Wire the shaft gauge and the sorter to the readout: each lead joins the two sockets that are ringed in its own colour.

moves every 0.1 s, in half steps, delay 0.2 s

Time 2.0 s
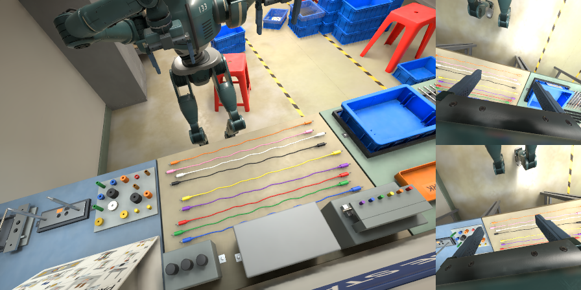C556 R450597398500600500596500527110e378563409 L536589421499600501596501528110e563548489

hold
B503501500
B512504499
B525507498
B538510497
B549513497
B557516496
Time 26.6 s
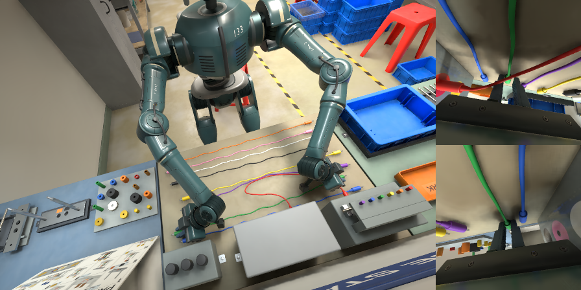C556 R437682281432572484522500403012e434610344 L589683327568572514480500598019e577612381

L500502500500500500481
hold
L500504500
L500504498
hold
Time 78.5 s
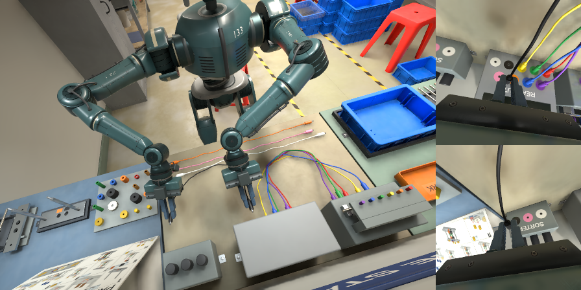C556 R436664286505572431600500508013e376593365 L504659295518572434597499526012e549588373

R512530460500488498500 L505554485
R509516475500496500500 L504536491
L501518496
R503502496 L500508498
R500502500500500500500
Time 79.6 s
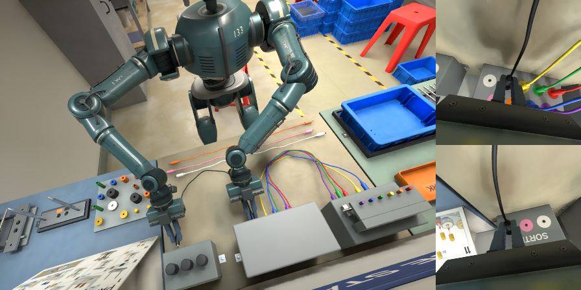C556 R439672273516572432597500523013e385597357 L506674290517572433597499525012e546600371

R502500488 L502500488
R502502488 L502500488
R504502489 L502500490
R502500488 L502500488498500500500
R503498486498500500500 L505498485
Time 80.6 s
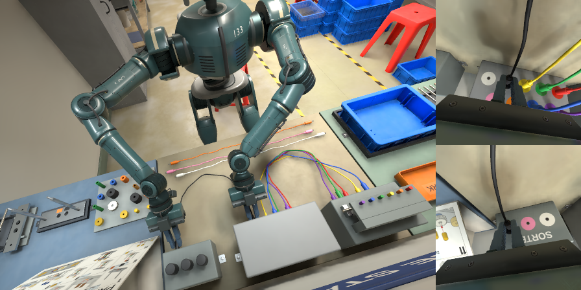C556 R440672269516572433597500523013e389597355 L507674287517573433597500525012e544602372

R506496473 L508496469492500498500
R506496469 L509494467
R508496463493500496500 L510494463490500498500
R508496459491500496500 L511494457
R501508494502500500500 L501508494502500500500
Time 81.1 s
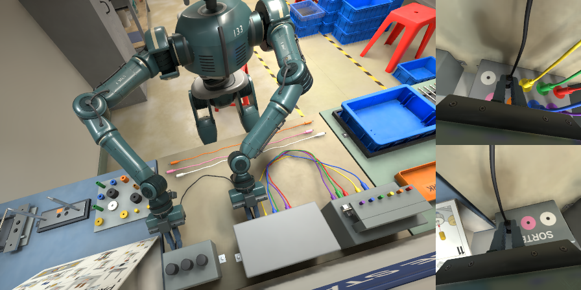C556 R440672268516572433597500523013e389597354 L507674286517573434597500525012e543603372

hold
hold
hold
hold
hold
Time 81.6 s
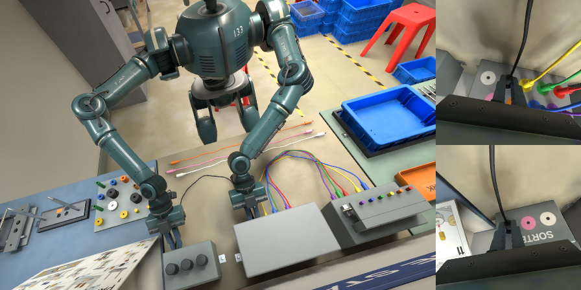C556 R440672268516573434597500523013e389597354 L507674285517573434597500525012e543603371

R501508494500500500510 L501506496500500500510
R500508498500500500507 L500506498500500500507
R500506502 L500506500
R498496508 L499498506
R496492509 L498494510
R495488513 L497488514
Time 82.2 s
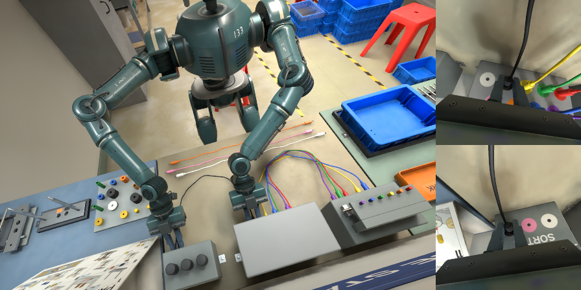C556 R441674268516573434597500523020e389597354 L507675285518573434597500525019e543603371

R492474529500504500500 L494474527500496500500
R489458547500510500500 L496460548500490500500
R487446565500522500500 L512448572500478500500
R487444575500532500500 L535442589500466500500
R491448576500542502500 L563444592500456500500
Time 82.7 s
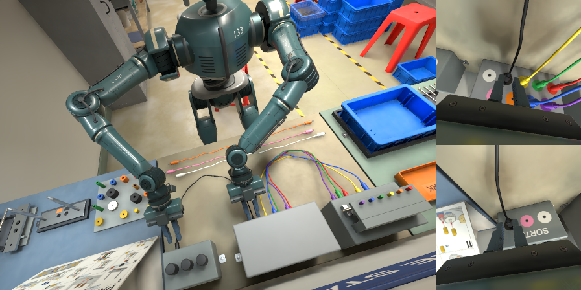C556 R439668274514573433598500520020e383595359 L506670292519573435596500528019e546597372

R492454568500548502500e502482500 L585452593500450500500
R496466562500550502500e515482489 L600464590500448500500
R496476560500552500500e529484479 L605474588500446500500
R496486562500552500500 L606484591500446500500
R496492562500552502500 L606490591500446498500
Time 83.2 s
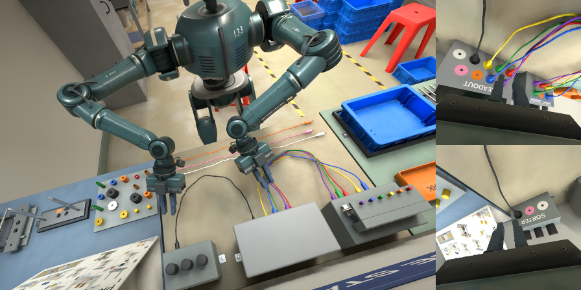C556 R436656293489572432599500484020e379591362 L523657315542573446579500561019e559583375

R497500565502552502500 L606500593500446498500
R495506566502552502500 L603508594500446498500e560494528
R494514568500550500500 L601516598500446500500
R494520570500550500500 L598520599500446500500
R494524572500548500500e537516479 L596528599502448498500
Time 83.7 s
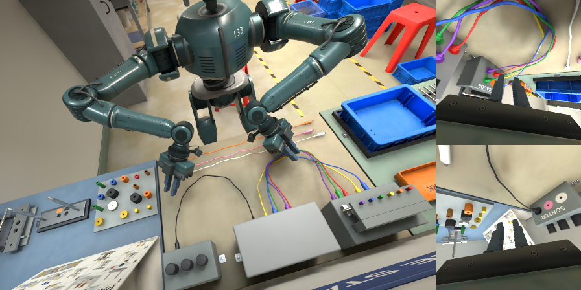C556 R436654309459572444581500441020e389590355 L549655339562572470543501590019e575580382

R492530572502548502500e539506479 L593534596502450498500
R490536571502548502500e543496480 L587540595500450500500
R493540566500546500500e536500483 L580544590500452500500
R495544554500538500500 L565548574500460498500
R496546542500530500500 L548548555502470498500
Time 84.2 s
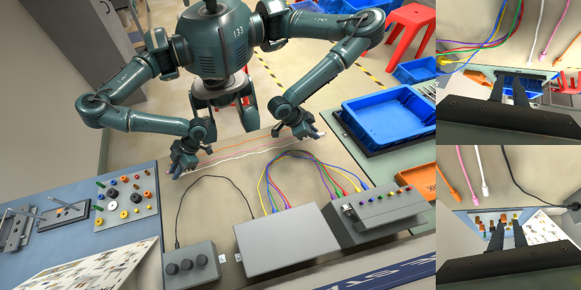C556 R434662330438572469545500411020e400592349 L575663366569572503494501600019e595585395

R497540526500520500500 L528540532502482500500
R498532512500510500500 L515532515500490500500
R499518504 L505518505
hold
hold
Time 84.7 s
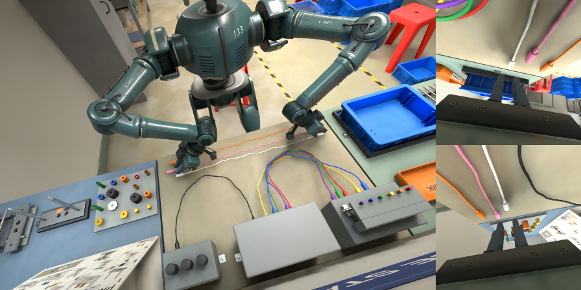C556 R433671337433571481527500404020e403598347 L584673377567572518475500597019e599591399

L500500500
hold
R500500500500502500500
R500508498500504498500 L500506500500498500500
R501520496502508498500 L502516502500496500500
R501530494502510498500 L504526503500496502500
R501534496500508500500 L504532501500496502500
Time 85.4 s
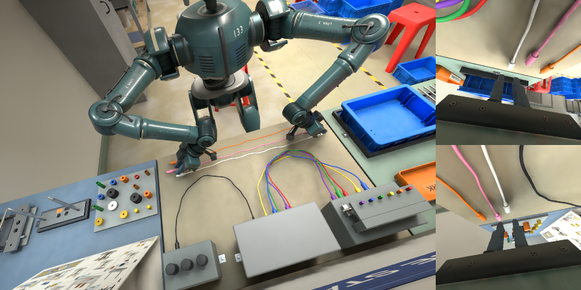C556 R433672338433572482526500403020e403599347 L584674377567572518474500597019e599592399

R500532498 L502532500
R500530500 L498530500
R500522500 L500522500
R500514502 L500514500
R500508500 L500508500
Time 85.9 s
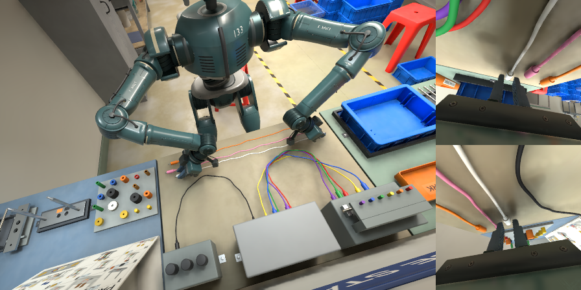C556 R433681337432572486521500402020e406604347 L585682377566572520471500596019e598597397

hold
hold
R500502500500500498481 L500502500500500500481
hold
R500504500 L500504500
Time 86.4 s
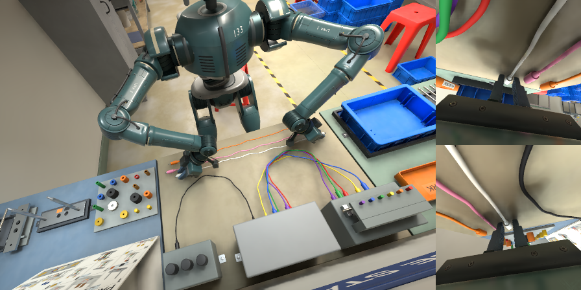C556 R433682337432572485521500402020e406605347 L585683377566572520472500596019e598597397

R500504502502500500500
hold
hold
R502490500502496500500 L495484493500508500500
R504474499502490500500 L486464487500516500500
R506458491500484500500 L471442472500524500500
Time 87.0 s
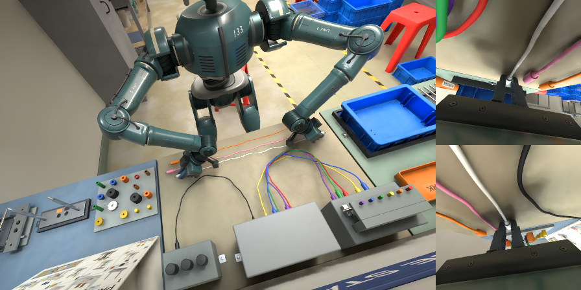C556 R433682336432572485521500402012e406604347 L585683377567572520471500596012e598597397

R509454484500478500500 L453434458500530500500
R511456476500474500500 L435432438500536500500e460454467
R514458470500474500500 L423436427500540500500e443456458
R515462468500474500500 L416442420500542500500
R517466465500472500500 L414448419500542500500
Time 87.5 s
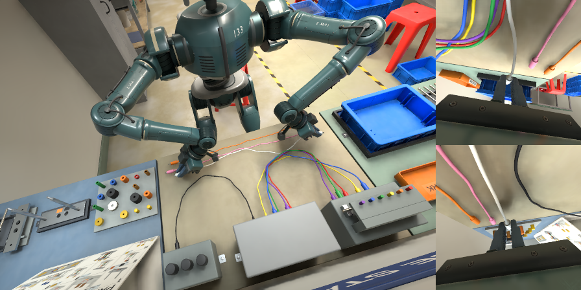C556 R435673334435572475536501407012e404598347 L575670368569572504494500600012e593589393

R518470463500472500500 L411454417500540500500
R518472463498472500500 L409458416500540500500
R518476461498470500500 L407462414500542500500
R519478459500468500500 L407466414500544500500
R519478457500468500500 L405470415500544500500
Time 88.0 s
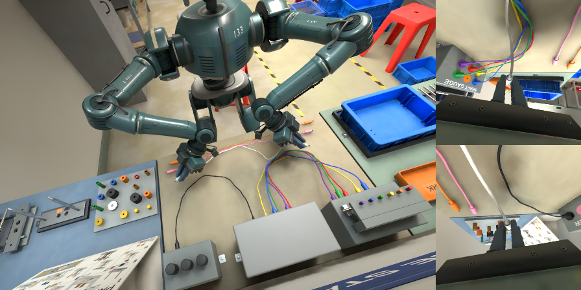C556 R440664324443572460558500418012e403592348 L553656347566572479530500595012e577581383

R521480455500468500500 L403474415500544500500
R524482454500466498500 L401478417500544500500
R524484452500464498500e490482508 L399482416500546502500
R524488452498462500500e484484509 L399490416500548502500
R526490450498460500500e484488509 L399496416498548502500
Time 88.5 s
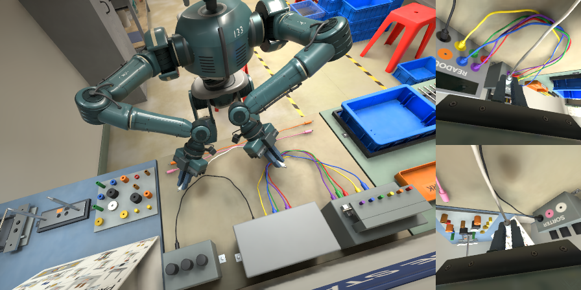C556 R445658312459573445581501441012e400586350 L525648322552572454568499574012e558579376

R527496446500456498500 L399506416498548500500
R530504443500452498500 L402514419500548500500
R532518443500446500500 L421530427500542500500
R532532441500444500500 L445546438500534502500
R531548437500444498500e483534503 L473568452500522502500
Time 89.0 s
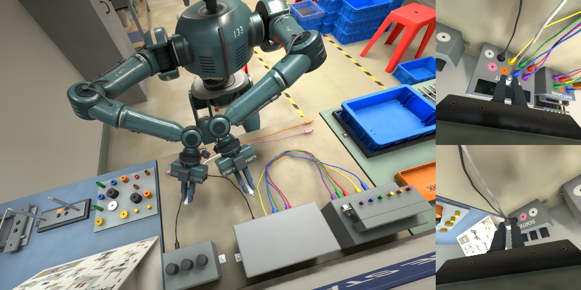C556 R451657299481572434596500472012e396585352 L502648303530572438590499543012e545583373

R527560436500448498500e490550498 L496584460500514502500
R521558445500462498500e501542494 L506586471
R515544454498476498500e516528489 L509576477
R511526467 L505556485
R506514479500496500500 L504538491
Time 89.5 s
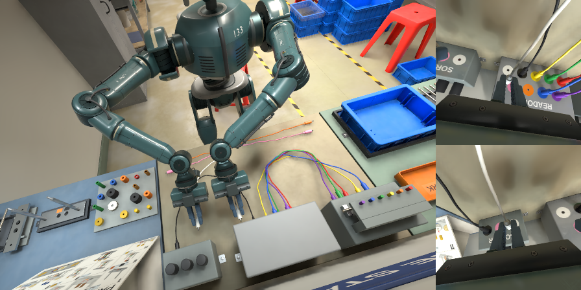C556 R458669283511573432599501517012e394593352 L495665290517572433597500525012e538597371

R504506491 L503520496
R501502496
R500500500
hold
L500498498
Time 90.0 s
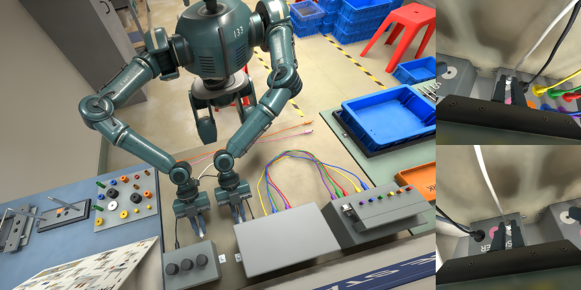C556 R460672278515572433598500522012e397595350 L495674288517572433597500525012e536604372

R501498496 L501498496498502500500
R504498493 L502498492
R504498491500498500500 L504498491
R504498489 L502500488
R502500488 L502500488
R502500488 L502500488
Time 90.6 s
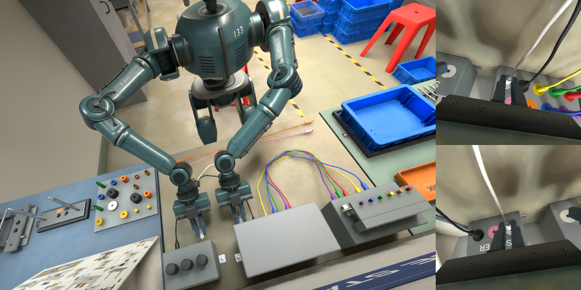C556 R461672277515572433597500522012e398595350 L496674287517572432597500525012e536604372

R502500490498500500500 L502498490
R502500488 L502498488498500498500
R503500486 L505498485
R503498484498500500500 L506498481496500499500
R504496480 L506496479
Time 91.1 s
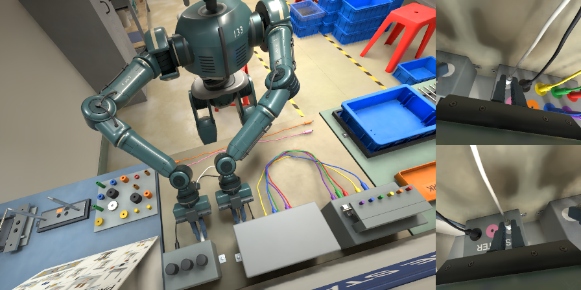C556 R461672274516572433597500523012e400595349 L496674285517572433597500525012e534606372

R504496478 L507496475
R505496476494500499500 L508496471494502499500
R505496475 L508496471492502498500
R505494475 L508494471
R506494469495500497500 L509494465492502498500
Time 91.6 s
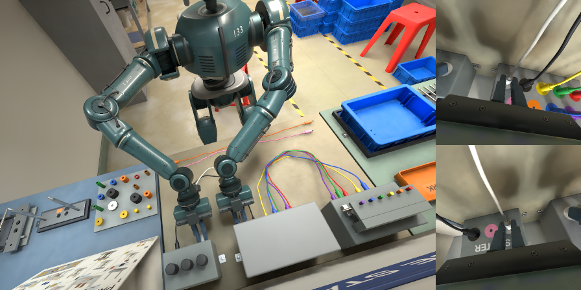C556 R462672273516572433597500523012e401596348 L497674283518572433597499525012e532607372

R507494465493502496500 L510494461490502498500
R501506496500500500500 L501506496500500500500
hold
hold
hold
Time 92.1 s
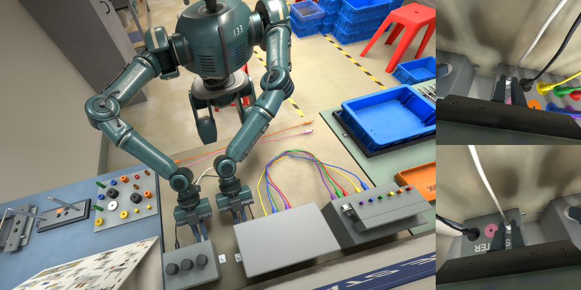C556 R462672273516573433597500523012e401595348 L497674283518573434597499525012e532607372

R502506492 L502506492
hold
R501506494502500500510 L501506494502500500510
R501506496502500500507 L501506496502500500507
R500506498
R499502506 L499500506
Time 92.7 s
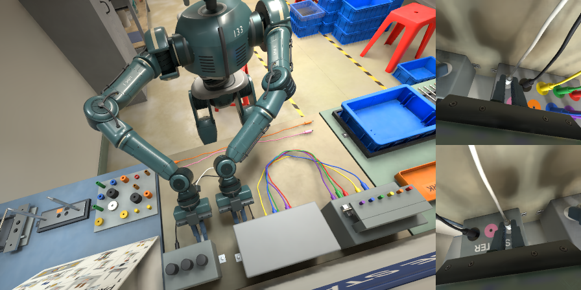C556 R462672273516573433597500523013e401595348 L497674283518572434597499525017e532607372

R498496508 L498496508
R498494510 L498494510e515500499
R494484517500502500500 L497486516e523494498
R491470533500504500500 L495472534500496500500e527478495
R486456550500510500500 L499456553498490500500
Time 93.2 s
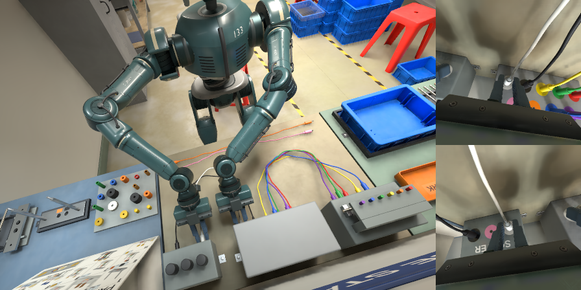C556 R461673273516573434597500523019e401595349 L496674284518573434597499525019e533607372

R476448569500522500500 L515448578500478502500
R470448578500532500500 L538446595500466502500
R466452577500540502500 L561450602500458500500
R465460572500544502500 L579458604500454500500
R464470568500546500500e499482504 L590466602500452500500
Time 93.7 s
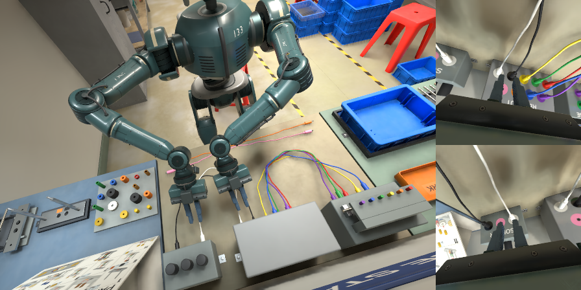C556 R457662288506573432600500509019e392590353 L499663300527573437592500539019e543596371

R462478566500546500500 L594474601500452500500e556456515
R462484566500544502500 L596482601502452500500e556464517
R462490566502544502500 L598490601502452500500
R464496568502546500500 L597498603502452498500
R463502570500546500500 L595502605500454498500e558484524
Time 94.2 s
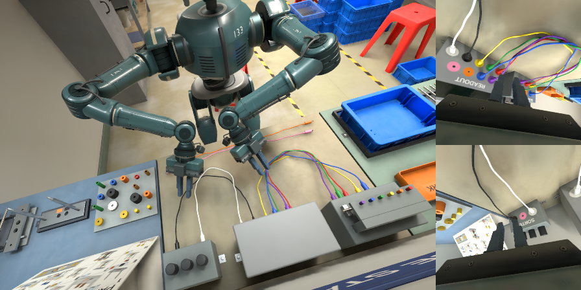C556 R448654306480572434596500470019e391586355 L521655326549572452570501572019e559585375

R463508572500544502500 L593508607500454498500e548468526
R463512572502544502500 L590514608500452500500e549474528
R463516574502544500500 L590518608502452500500e559492532
R463522574500544500500 L588524608502454500500
R462526576500544502500e510512492 L586530609502454500500
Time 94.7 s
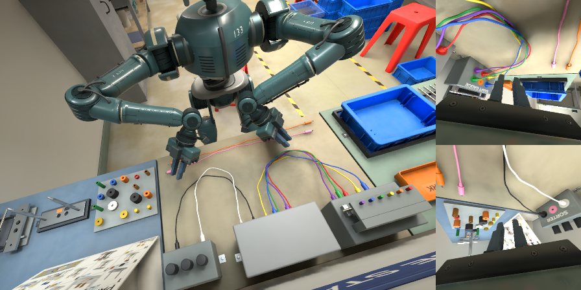C556 R438654324456572447577500436019e393587353 L545655353564572475536501593019e574580381

R465530574502542502500e514502491 L583534606502454498500
R465534572502542500500e511510494 L579540604500456498500
R468540567500540500500e501528496 L572544596500460500500
R472542556500532500500 L557546579500466500500
R481542541500524500500 L542542555502474500500
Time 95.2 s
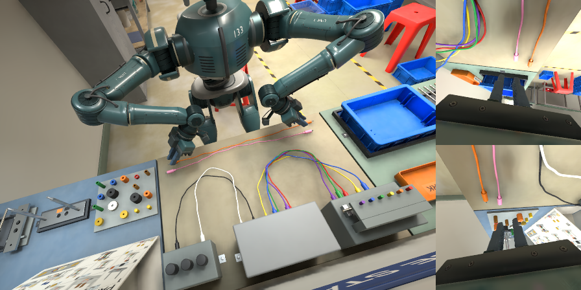C556 R429662344439572467547500412019e395591351 L566663381569572502496501600019e591585392

R489536524500516500500 L524536533502484500500
R496528511500510500500 L511528515500492500500e514528511
R499516504 L503516505e507524506
hold
R500500500 L500500500
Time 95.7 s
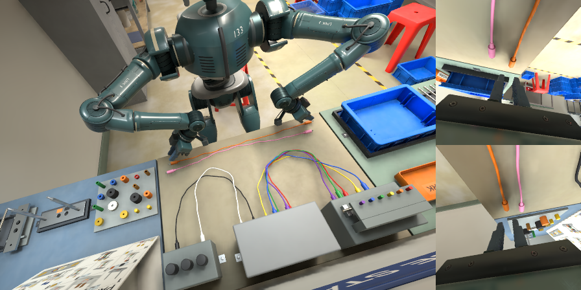C556 R425671353434572480529500404019e395599351 L576673394567573516476500597019e600592399

hold
hold
R500512498502504500500 L500510502500496498500
R501526496502508500500 L500522502500494498500
R501534496 L500532502
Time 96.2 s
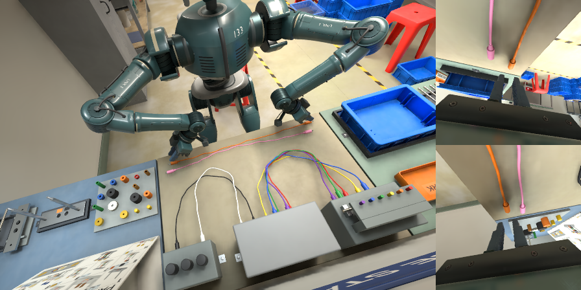C556 R425672353434572480528500404019e395599351 L576674394567572516476500597019e601594400

R500536498500504500500 L500532500
R500532500 L500530500
R500526498 L500526500
R500518500 L500518500
R500512500 L498512500
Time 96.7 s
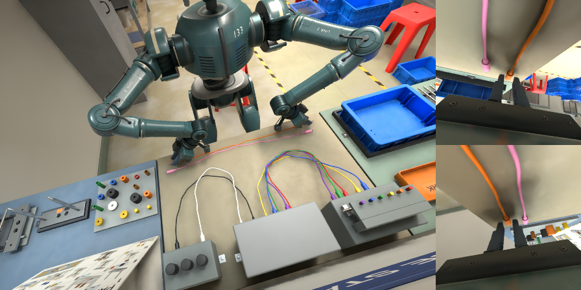C556 R425681352432572484524501403019e398604350 L576682395567572519473500596019e599599397

hold
hold
hold
R502502500500500500481 L500504500500500502481
hold
hold
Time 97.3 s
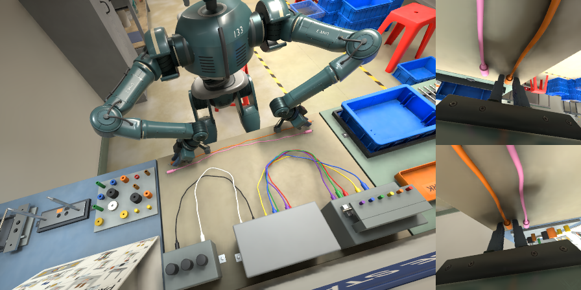C556 R425682352432572484524500403019e398605350 L576683395568571518474500596019e598600397

R500502500
hold
hold
R504484499500492498500 L500484492500506500500
R514464493500484498500 L499464484500514500500
R531444478500474500500 L500440469500526500500
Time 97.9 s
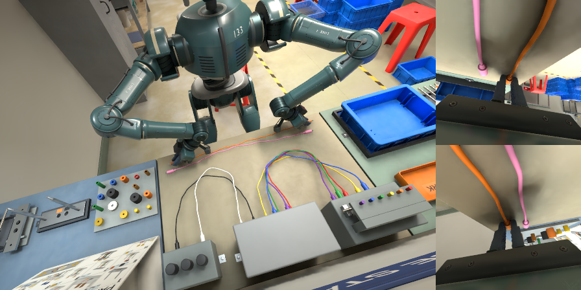C556 R425682352432572483524500403012e398605350 L576683395567572519474500596012e598600397

R550436465500466502500 L502428451500534500500
R572436449500458500500 L504424431500542500500
R586442440500454500500 L506428418500546498500
R593450433500454500500e558454485 L508436410500548498500e499440516
R598456430500454500500 L507446405500548500500e498446518
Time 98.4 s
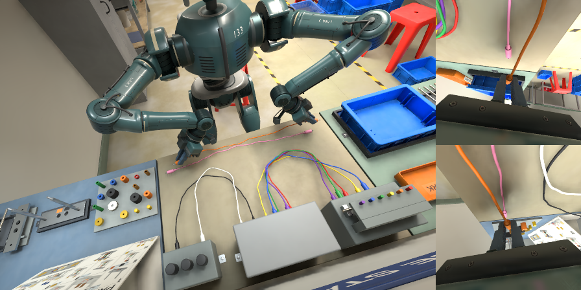C556 R437667344441572465551500414012e403597348 L576667383569572499502500600012e599589399

R602462429498452500500 L507454404500548500500
R604468431498452500500 L507460404500548500500e515484527
R606474432500452500500 L507468404500548500500e523506529
R608476432500452498500 L507474404500550500500e527520530
R610480432498450498500 L507484405500552498500e523520525
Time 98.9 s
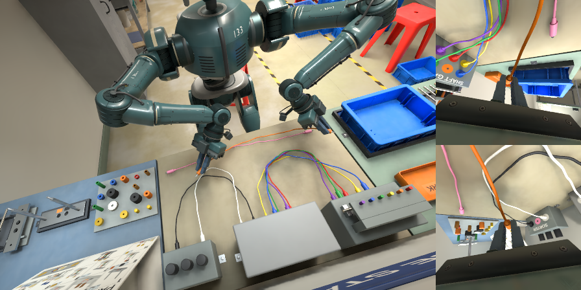C556 R463657326459572444582501442012e417587345 L578654358562572470544500590012e600577404

R609486434498450498500 L505494405500552498500
R611494435500448500500 L505508405500552500500
R609504436500446498500 L505520407500554500500
R599516436500446498500 L506532411500556500500e514538509
R582526437500448498500 L505538415500554500500
